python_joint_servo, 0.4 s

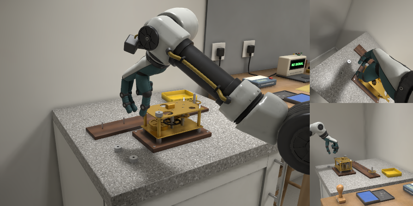R joints 24 -6 100 -15 -88 14, 536 -228 995, 0 1 -100, 96 -29 -1, 24, tips 15 28 124, 23 67 125, 6 67 125, -10 41 65, -21 39 59. Torso joints 440. Base. Camera 198 306 1227, 45 -83 -32, -88 -48 0
arm.servo_j([0.410, -0.098, 1.744, -0.264, -1.530, 0.236])
arm.gripper.move(0.024)
arm.move_thumb(0.015, 0.028, 0.124)
arm.move_index(0.023, 0.067, 0.125)
arm.move_middle(0.006, 0.067, 0.125)
arm.move_ring(-0.010, 0.041, 0.065)
arm.move_little(-0.021, 0.039, 0.059)
torso.move(0.440)
base.move(0.000, 0.000, 0.000)

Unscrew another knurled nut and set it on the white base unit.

arm.servo_j([0.581, -0.106, 1.382, -0.675, -1.647, 1.007])
arm.gripper.move(0.025)
arm.move_thumb(0.015, 0.027, 0.124)
arm.move_middle(0.006, 0.067, 0.126)
arm.move_ring(-0.010, 0.041, 0.066)
arm.move_little(-0.021, 0.039, 0.060)
